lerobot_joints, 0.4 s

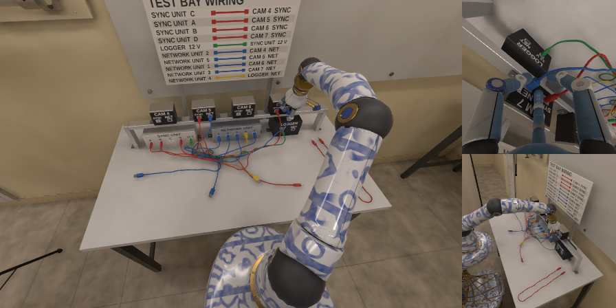R joints 43 47 41 67 -32 57 -106, 671 -219 986, 32 -5 -95, -20 97 -12, 30, tips 0 -22 147, 21 12 147, -20 11 147. Torso joints 504. Base. Head -8 50. Camera 17 140 1525, 64 -9 -77, -14 -99 0
{"j1.pos": 42.8, "j2.pos": 47.3, "j3.pos": 41.1, "j4.pos": 66.8, "j5.pos": -32.0, "j6.pos": 57.1, "j7.pos": -106.2, "grip.pos": 21, "thumb_x.pos": 0.0, "thumb_y.pos": -21.6, "thumb_z.pos": 146.6, "index_x.pos": 20.6, "index_y.pos": 12.2, "index_z.pos": 147.2, "middle_x.pos": -20.4, "middle_y.pos": 10.7, "middle_z.pos": 146.5, "t1.pos": 504.4, "forward.pos": 0.0, "left.pos": 0.0, "turn_left.pos": 0.0, "pan.pos": -8.0, "tilt.pos": 50.0}

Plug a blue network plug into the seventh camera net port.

{"j1.pos": 47.9, "j2.pos": 37.6, "j3.pos": 42.1, "j4.pos": 77.2, "j5.pos": -28.0, "j6.pos": 58.0, "j7.pos": -102.0, "grip.pos": 24, "thumb_x.pos": 0.0, "thumb_y.pos": -23.6, "thumb_z.pos": 146.6, "index_x.pos": 21.7, "index_y.pos": 12.3, "index_z.pos": 146.4, "middle_x.pos": -22.2, "middle_y.pos": 11.5, "middle_z.pos": 146.6, "t1.pos": 504.5, "forward.pos": 0.2, "left.pos": 0.0, "turn_left.pos": 0.0, "pan.pos": -8.0, "tilt.pos": 50.0}
